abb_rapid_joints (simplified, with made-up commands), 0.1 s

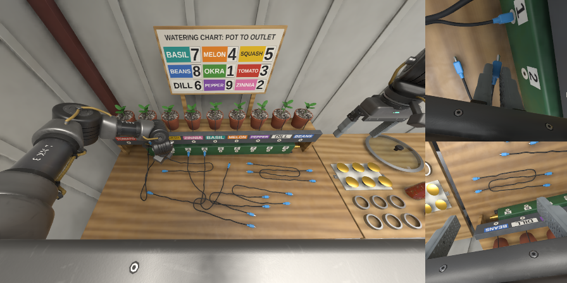R joints -25 132 17 114 -61 28 138, 428 -466 441, 0 0 -100, 0 100 0, 110. L joints 78 24 -119 87 -61 -32 40, 559 275 90, 31 25 -92, 88 -45 17, 12. Torso joints 915. Base. Head 0 52. Camera 125 0 784, 62 0 -79, 0 -100 0
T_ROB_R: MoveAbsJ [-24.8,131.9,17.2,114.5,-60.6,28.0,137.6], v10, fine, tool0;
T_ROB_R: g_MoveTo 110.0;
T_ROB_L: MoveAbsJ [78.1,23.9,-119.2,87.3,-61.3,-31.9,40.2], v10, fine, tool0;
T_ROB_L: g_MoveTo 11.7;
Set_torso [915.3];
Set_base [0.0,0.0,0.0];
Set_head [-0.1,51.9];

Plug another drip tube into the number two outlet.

T_ROB_R: MoveAbsJ [-24.7,131.8,17.1,114.5,-60.6,28.0,137.6], v10, fine, tool0;
T_ROB_L: MoveAbsJ [79.9,26.4,-121.7,90.0,-53.3,-29.3,20.1], v150, fine, tool0;
T_ROB_L: g_MoveTo 0.0;
Set_base [-0.2,0.0,0.0];
